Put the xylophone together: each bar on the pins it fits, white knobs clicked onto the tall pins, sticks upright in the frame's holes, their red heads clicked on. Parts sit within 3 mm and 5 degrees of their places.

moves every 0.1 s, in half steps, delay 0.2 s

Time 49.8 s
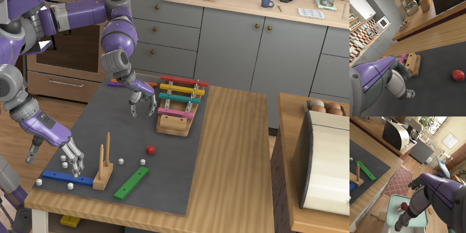C529 R450670487500600500599500486096t515488623i521606624m504606625r487607622e371671483 L493703619500600502410501457036t515479625i524427626m507428626r490460566e464631678

L458500464500538500500e500490494
L462500462500538500500
L462504462500538500500
L462500460498538500500
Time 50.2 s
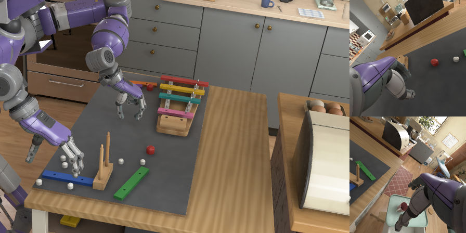C529 R450670487500600500599500486096t515488623i521606624m504606625r487607622e371671483 L482703610500600502401500488036t515479625i524427626m507428626r490460566e465629677

L464504460498538502500
L466504458500538502500
L468504456500536500500e506496482
L468502456500538500500e504494480
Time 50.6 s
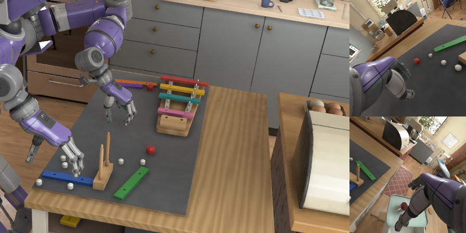C529 R450669487500600500599500486096t515488623i521606624m504606625r487607622e372671483 L474703601500600502401500517036t515479625i524427626m507428626r490460566e465630674

L470504454500538500500e506498482
L472504452498538500500e506504480
L474504452498538500500e504502476
L476506452500538502500
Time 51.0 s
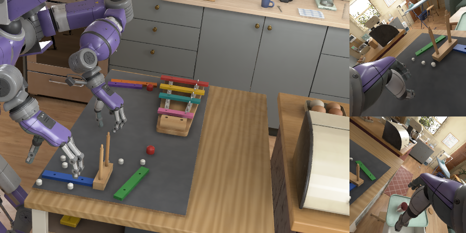C529 R450670487500600500599500486096t515488623i521606624m504606625r487607622e372671483 L469704592501600502409500540036t515479625i524427626m507428626r490460566e467629669

L476506450500538502500
L476506448498538500500
L476506452498538500500
L476506452498538502500e502500470
